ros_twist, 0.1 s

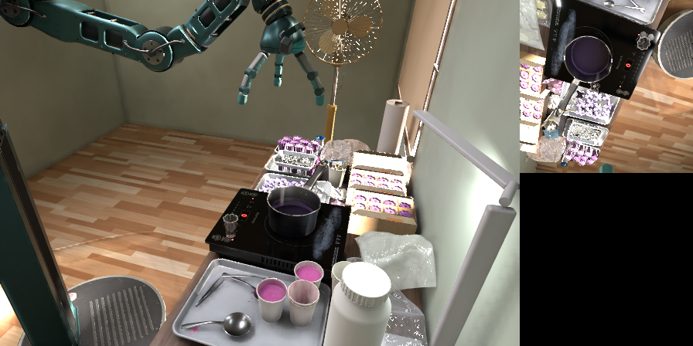R 538 -409 455, 0 0 -100, -55 84 0, 148, tips 0 -94 147, 81 47 146, -81 47 146. Camera 145 -1061 687, 41 77 -50, 89 -46 1

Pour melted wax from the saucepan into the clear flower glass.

twist: {linear: {x: -0.007, y: 0.006, z: -0.102}, angular: {x: 0.00, y: 0.00, z: 0.00}}
gripper: {position: 0.148}
thumb: {thumb_x: 0.000, thumb_y: 0.000, thumb_z: 0.000}
index: {index_x: 0.000, index_y: 0.000, index_z: 0.000}
middle: {middle_x: 0.000, middle_y: 0.000, middle_z: 0.000}
